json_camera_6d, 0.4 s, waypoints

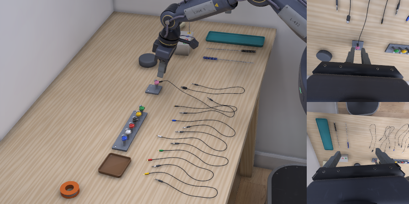R 259 -342 1744, 5 81 58, -18 58 -79, 110. L 30 -106 1780, -15 76 63, -31 57 -76, 20. Camera 1844, -5 -81 -59
{"right": {"position": [0.259, -0.342, 1.744], "rotation": [0.983, 0.064, -0.173, -0.178, 0.584, -0.792], "gripper": 0.110}, "left": {"position": [0.030, -0.106, 1.780], "rotation": [0.937, 0.316, -0.150, -0.314, 0.571, -0.758], "gripper": 0.020}}

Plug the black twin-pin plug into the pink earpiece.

{"right": {"position": [0.259, -0.342, 1.744], "rotation": [0.983, 0.065, -0.172, -0.177, 0.584, -0.792], "gripper": 0.110}, "left": {"position": [0.049, -0.150, 1.739], "rotation": [0.938, 0.313, -0.152, -0.313, 0.569, -0.760], "gripper": 0.020}}
